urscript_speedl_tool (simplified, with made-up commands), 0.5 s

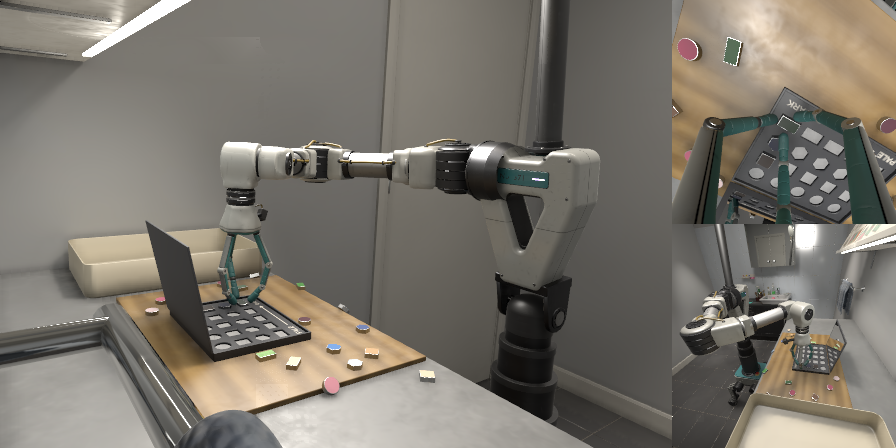R -192 354 1015, 0 100 0, 58 0 -82, 27, tips 0 -17 198, 20 11 199, -17 9 199. Base. Camera 1228, 1 18 98, 100 -4 0

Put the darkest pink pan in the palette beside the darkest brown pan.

speedl(in_tool([0.003, 0.005, -0.010, 0.00, 0.00, -0.02]), a=5)
rq_move(213)
set_thumb([0.000, -0.006, 0.002])
set_index([-0.004, -0.002, 0.000])
set_middle([-0.002, 0.003, 0.001])
set_base([0.000, 0.000, 0.000])
